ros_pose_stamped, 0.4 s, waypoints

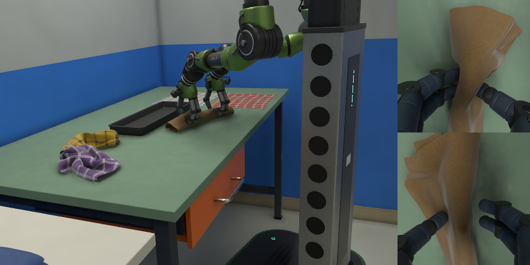R 371 -51 834, -1 0 -100, -99 14 1, 37, tips 0 -28 145, 12 27 147, -12 26 146. L 396 107 832, 1 0 -100, 99 -14 1, 10, tips 0 15 142, 12 -12 145, -12 -12 145. Base. Camera -498 1246 1204, 57 -77 -28, -81 -58 -5
right_pose: {position: {x: 0.3714, y: -0.0508, z: 0.8336}, orientation: {x: 0.656, y: -0.754, z: -0.002, w: 0.002}}
right_gripper: {position: 0.0374}
right_thumb: {thumb_x: 0.0000, thumb_y: -0.0279, thumb_z: 0.1454}
right_index: {index_x: 0.0115, index_y: 0.0268, index_z: 0.1467}
right_middle: {middle_x: -0.0115, middle_y: 0.0264, middle_z: 0.1465}
left_pose: {position: {x: 0.3961, y: 0.1067, z: 0.8323}, orientation: {x: 0.754, y: 0.657, z: 0.004, w: 0.003}}
left_gripper: {position: 0.0097}
left_thumb: {thumb_x: 0.0000, thumb_y: 0.0153, thumb_z: 0.1418}
left_index: {index_x: 0.0115, index_y: -0.0115, index_z: 0.1455}
left_middle: {middle_x: -0.0115, middle_y: -0.0116, middle_z: 0.1454}
base: {forward: 0.0000, left: 0.0000, turn_left: 0.000}

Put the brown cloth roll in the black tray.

right_pose: {position: {x: 0.3717, y: -0.0508, z: 0.8211}, orientation: {x: 0.657, y: -0.754, z: -0.001, w: 0.001}}
right_gripper: {position: 0.0376}
right_thumb: {thumb_x: 0.0000, thumb_y: -0.0283, thumb_z: 0.1455}
right_index: {index_x: 0.0115, index_y: 0.0269, index_z: 0.1467}
right_middle: {middle_x: -0.0115, middle_y: 0.0267, middle_z: 0.1466}
left_pose: {position: {x: 0.3941, y: 0.1078, z: 0.8254}, orientation: {x: 0.754, y: 0.657, z: -0.002, w: -0.003}}
left_gripper: {position: 0.0000}
left_thumb: {thumb_x: 0.0000, thumb_y: 0.0030, thumb_z: 0.1372}
left_index: {index_x: 0.0115, index_y: 0.0010, index_z: 0.1394}
left_middle: {middle_x: -0.0115, middle_y: 0.0015, middle_z: 0.1403}
base: {forward: 0.0003, left: 0.0000, turn_left: 0.000}
